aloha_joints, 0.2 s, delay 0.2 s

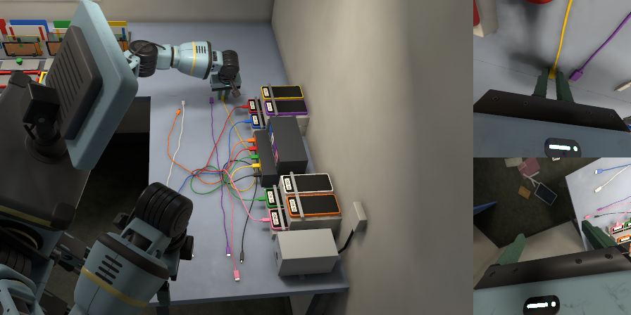R joints 148 48 -83 103 -60 114 -118, 420 -248 382, 0 0 -100, 0 100 0, 110. L joints 94 72 -77 59 73 -82 97, 453 712 19, -9 25 -96, -95 -31 1, 17. Torso joints 407. Base. Camera 523 -656 1184, 1 67 -74, 100 7 7
[1.646, 1.264, -1.341, 1.038, 1.274, -1.424, 1.689, 0.15, 2.590, 0.840, -1.441, 1.790, -1.054, 1.990, -2.054, 1.00, 0.407, 0.000, 0.000, 0.000]

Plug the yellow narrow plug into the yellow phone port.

[1.629, 1.263, -1.341, 1.039, 1.275, -1.400, 1.698, 0.00, 2.590, 0.838, -1.441, 1.789, -1.055, 1.990, -2.054, 1.00, 0.407, 0.000, 0.000, 0.000]
